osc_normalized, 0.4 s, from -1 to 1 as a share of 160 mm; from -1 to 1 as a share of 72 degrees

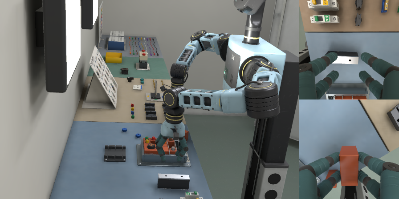R 295 -246 981, 1 0 -100, -58 -81 0, 22, tips 19 -19 130, 19 19 130, -19 20 130, -19 -19 130. L 380 295 1050, 0 1 -100, 100 -1 0, 38, tips 19 27 131, 19 -27 132, -19 -27 131, -19 26 131. Base. Camera 567 1490 1722, -8 -93 -36, -100 6 6

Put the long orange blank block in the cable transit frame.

[0.095, 0.559, 0.100, 0.000, -0.001, -0.289, 0.86, 0.000, 0.000, 0.000, 0.000, 0.000, 0.000, 0.000, 0.000, 0.000, 0.000, 0.000, 0.000, 0.002, 0.000, -0.001, 0.000, 0.000, 0.000, 0.32, 0.000, 0.000, 0.000, 0.000, 0.000, 0.000, 0.000, 0.000, 0.000, 0.000, 0.000, 0.000, 0.000, 0.000, 0.000]
